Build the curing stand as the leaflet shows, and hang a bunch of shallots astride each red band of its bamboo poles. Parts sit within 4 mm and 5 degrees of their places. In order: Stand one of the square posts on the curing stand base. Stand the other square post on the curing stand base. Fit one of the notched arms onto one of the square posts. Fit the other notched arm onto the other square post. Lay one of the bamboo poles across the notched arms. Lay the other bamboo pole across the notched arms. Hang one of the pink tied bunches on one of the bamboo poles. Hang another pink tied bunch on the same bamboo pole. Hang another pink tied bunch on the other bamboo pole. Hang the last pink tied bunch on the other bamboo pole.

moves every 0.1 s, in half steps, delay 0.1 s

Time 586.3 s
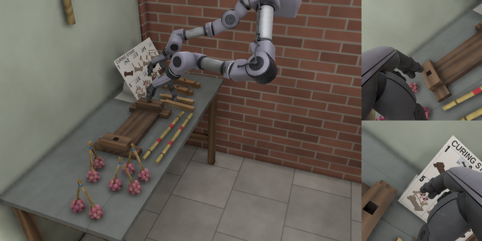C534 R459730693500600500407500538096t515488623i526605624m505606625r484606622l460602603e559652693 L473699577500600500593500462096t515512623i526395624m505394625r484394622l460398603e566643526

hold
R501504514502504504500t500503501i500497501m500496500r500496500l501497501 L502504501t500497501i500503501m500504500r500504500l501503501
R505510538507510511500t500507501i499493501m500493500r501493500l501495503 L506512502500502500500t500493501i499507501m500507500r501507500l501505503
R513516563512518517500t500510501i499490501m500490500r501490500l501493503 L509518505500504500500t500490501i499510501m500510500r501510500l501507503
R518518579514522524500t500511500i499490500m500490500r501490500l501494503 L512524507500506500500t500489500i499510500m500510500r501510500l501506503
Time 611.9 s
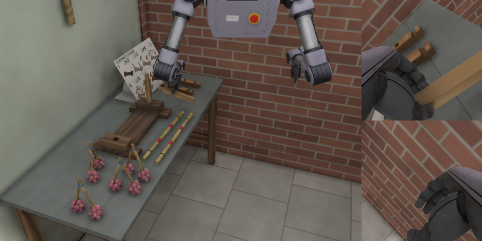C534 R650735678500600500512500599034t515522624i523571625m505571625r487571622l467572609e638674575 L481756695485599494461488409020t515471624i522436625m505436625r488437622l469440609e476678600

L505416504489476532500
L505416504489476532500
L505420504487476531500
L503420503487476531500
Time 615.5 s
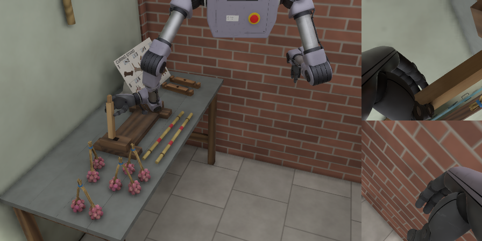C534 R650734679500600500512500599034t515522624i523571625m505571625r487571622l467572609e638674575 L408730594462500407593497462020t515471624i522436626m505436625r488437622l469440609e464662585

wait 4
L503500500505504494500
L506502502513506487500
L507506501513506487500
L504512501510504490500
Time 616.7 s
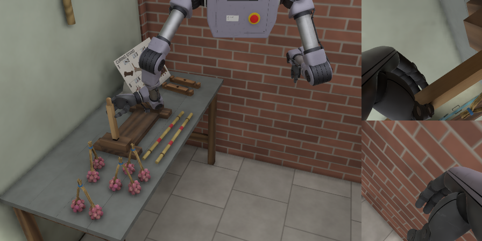C534 R650734679500600500512500599034t515522624i523571625m505571625r487571622l467572609e638674575 L409732594459511410590493458020t515471624i522436626m505436625r488437622l469440609e463658582

hold
L500504500
L502508501
L502512501
L500512500503502500500
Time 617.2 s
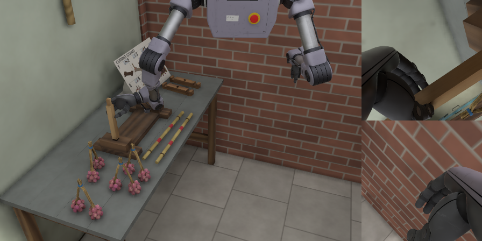C534 R650735679500600500512500599034t515522624i523571625m505571625r487571622l467572609e638674575 L409733594459512410590493458020t515471624i522436626m505436625r488437622l469440609e463658582

L500512500
L500512500
L500512503
L502512501
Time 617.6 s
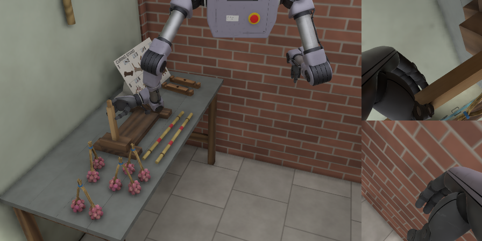C534 R650735679500600500512500599034t515522624i523571625m505571625r487571622l467572609e638674575 L409736594458513410590493457020t515471624i522435626m505436625r488437622l469440609e465660583

L500512500
L500512500
L499512502
L500512500
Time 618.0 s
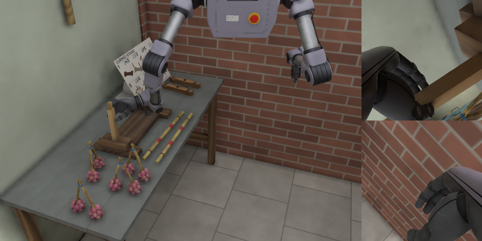C534 R650734679500600500512500599034t515522624i523571625m505571625r487571622l467572609e638674575 L409738595458512410590493457020t515471624i522435626m505436625r488437622l469440609e466663584

L500512500
L500512500
L500512500t501473490i499517494m500507498r500504499
L500510500
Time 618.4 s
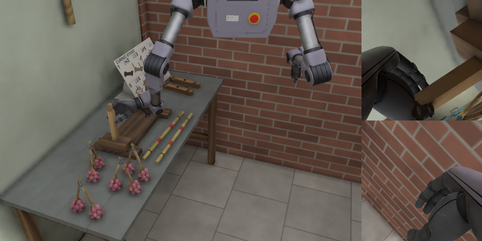C534 R650734679500600500512500599034t515522624i523571625m505571625r487571622l467572609e638674575 L409741595458512410590493457020t515471624i522436626m505436625r488437622l469440609e467664585

L500510500
L502512501
L502514501
L500512500
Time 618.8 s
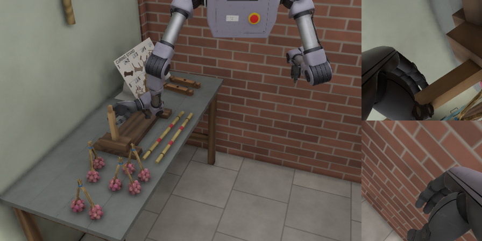C534 R650735679500600500512500599034t515522624i523571625m505571625r487571622l467572609e638674575 L409743595458512410590493457020t514471624i522435626m505436625r488437622l469440609e469667587

L500510500
L500512500
hold
L500504500
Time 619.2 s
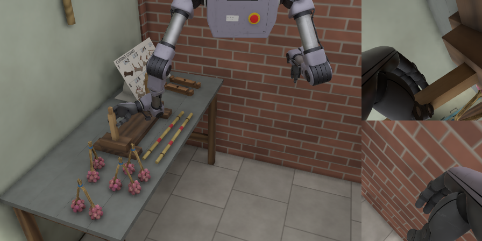C534 R650735679500600500512500599034t515522624i523571625m505571625r487571622l467572609e638674575 L409745595458512410590493457020t514471624i522436626m505436625r488437622l469440609e469668588

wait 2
L503504500t502476492i499515495
Lt501489497i500507498m500503499r500502499
L503506500t500500499i500499500m500499500r500499500
Lt500500499l500499500
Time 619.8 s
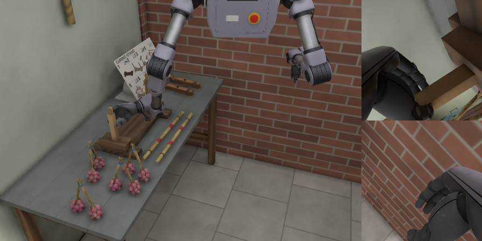C534 R650735679500600500512500599034t515522624i523571625m505571625r487571622l467572609e638674575 L409746595458512410590493457022t513472624i522435626m505436625r488437622l469440609e470668589

Lt501500500i500499500m500499500r500499500
L502498504t501500500i500499500m500499500r500499500l500498500
L512488523t501501500i500498500m500498500r500498500l499497500
L527480548498500499500t501505500i501495500m500495500r499493500l499493500
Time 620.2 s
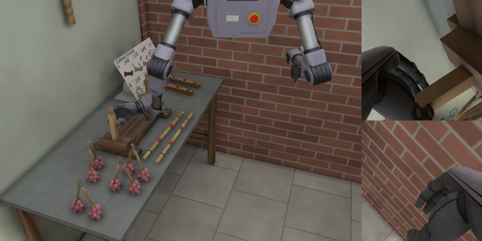C534 R650735679500600500512500599034t515522624i523571625m505571625r487571622l467572609e638674575 L410746595458513410590493457026t514474624i522433626m505434625r488435622l469438609e470668589

L547480572500506490500t501508501i501492500m500492500r499490500l498490501
L562484585504514483500t501510501i501491500m500490500r499490500l498488501
L568488582506520477500t500509501i501491500m500490500r499490500l498489500
L570492578508522475500l498491500
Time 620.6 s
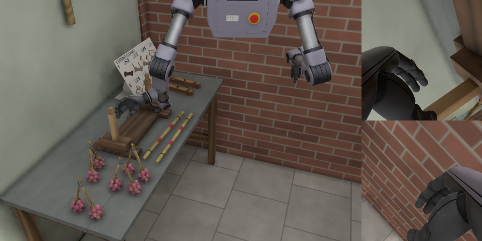C534 R650734679500600500512500599034t515522624i523571625m505571625r487571622l467572609e638674575 L420742611454518413586486451044t515483624i523424626m505424625r487424622l466426610e472669588

L571496577507524472500r500497500l499495500
L570498576509526471500
L571498577509526471500
L571496577509526471500
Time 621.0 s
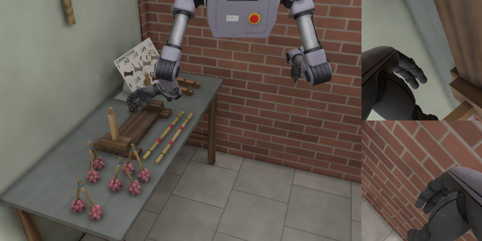C534 R650735679500600500512500599034t515522624i523571625m505571625r487571622l467572609e638674575 L435742629444535425570473434053t514487625i524420626m505419625r486420622l465419610e480669584

L571498577510526469500
L570498576511524470500
L568498574510524472500
L569498577509526471500
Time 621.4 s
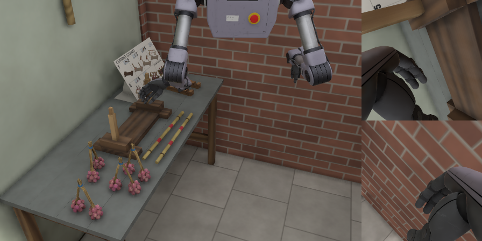C534 R650735679500600500512500599034t515522624i523571625m505571625r487571622l467572609e638674575 L450742645440551438551465421053t514487625i524420626m505419625r486420622l465419610e489672583

L565500579509526471500
L558502581510524469500t501500500
L551506583510524469500
L545508587511526470500
